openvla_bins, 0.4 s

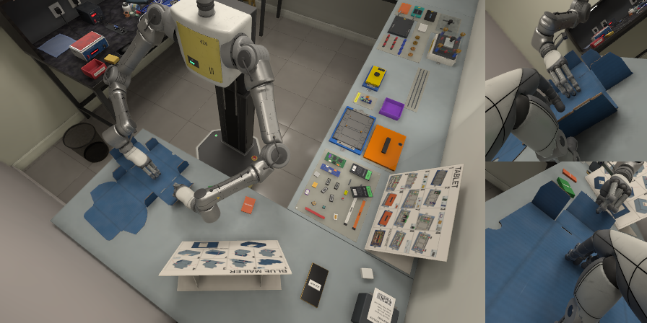R -475 32 1213, 2 51 86, 80 50 -32, 104, tips 9 -11 132, 25 111 135, 7 113 135, -11 113 131. L -281 152 1115, -39 20 90, 72 67 17, 26, tips 15 -21 122, 17 -80 123, 7 -47 80, -11 -44 71. Base. Camera 1092, 0 -49 -87

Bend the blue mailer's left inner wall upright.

128 128 128 128 128 128 226 128 128 128 128 128 128 128 128 129 128 128 128 128 128 128 128 128 128 45 129 123 128 129 132 128 128 128 128 128 128 128 128 128 128
